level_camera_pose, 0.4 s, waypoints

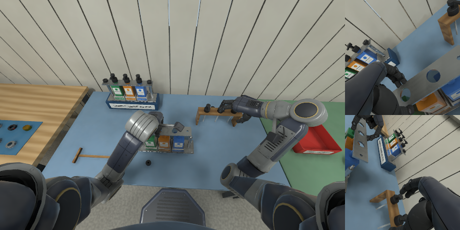R 253 434 330, -9 94 33, -79 -27 55, 70, tips 15 4 125, 24 89 125, 6 89 125, -10 40 66, -21 39 59. L -63 495 292, -1 100 0, -5 0 -100, 42, tips 15 -17 124, 23 -74 125, 7 -74 125, -10 -43 57, -22 -42 51. Base. Camera 662, 0 80 60, 100 0 0
R563609332491594533421473555070t500500500i500500500m500500500r500500500l500500500 L484624323499600500495500400042t500500500i500500500m500500500r500500500l500500500 B500500500

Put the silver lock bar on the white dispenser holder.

Rm500501500 L490625322500600500495500400027t503467491i498516496m499515495r499501501
